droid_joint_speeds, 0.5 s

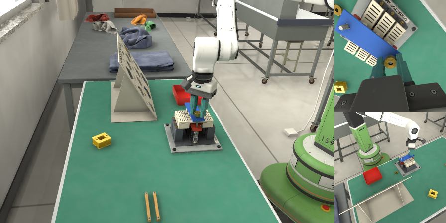R joints 45 96 -122 103 89 -58 -152, 853 -61 144, 0 0 -100, -49 87 0, 27. Torso joints 525. Base. Camera 1409 638 639, -46 -74 -49, -86 50 4

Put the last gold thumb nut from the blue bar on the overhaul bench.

[0.20, 0.19, 0.06, 0.27, 0.06, -0.01, 0.76, 1.00, -0.003, 0.000, 0.000, 0.000]
